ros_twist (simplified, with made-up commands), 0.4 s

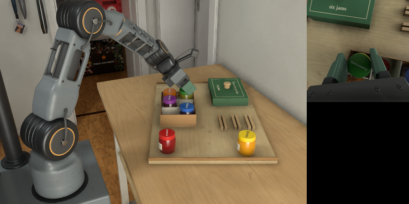R 564 211 92, 62 -4 -78, -6 -100 0, 47. Camera 77 -798 613, 29 84 -46, 94 -35 -4

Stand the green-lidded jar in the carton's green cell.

twist: {linear: {x: 0.000, y: -0.001, z: -0.010}, angular: {x: 0.00, y: 0.00, z: 0.00}}
gripper: {position: 0.062}
